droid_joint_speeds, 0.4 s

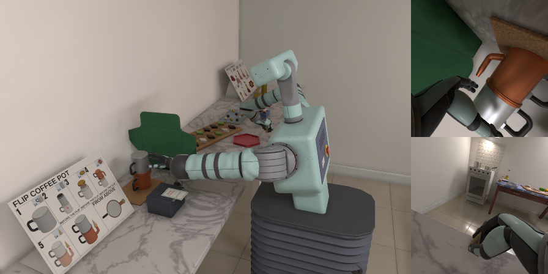R joints 56 95 -73 82 -144 124 -28, 330 -666 46, -2 -52 -85, -100 4 0, 10, tips 13 27 104, 18 49 105, 3 50 105. L joints 91 26 -100 80 13 -102 57, 682 54 128, 75 63 19, -64 77 -1, 81, tips 13 13 102, 18 -93 101, 3 -92 104. Torso joints 173. Base. Camera -120 1182 832, 38 -83 -40, -91 -40 -3

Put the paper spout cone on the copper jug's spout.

[0.60, -0.14, -0.34, 0.42, -0.29, 0.45, 0.02, 1.00, 0.000, 0.004, 0.000, -0.002, -0.005, -0.001, 0.000, 0.000, 0.000, -0.14, 0.30, 0.38, 0.80, 0.39, -0.42, 0.10, 0.00, 0.000, 0.000, 0.000, -0.001, 0.001, 0.003, 0.000, 0.000, 0.000, -0.001, 0.000, 0.000, 0.000]
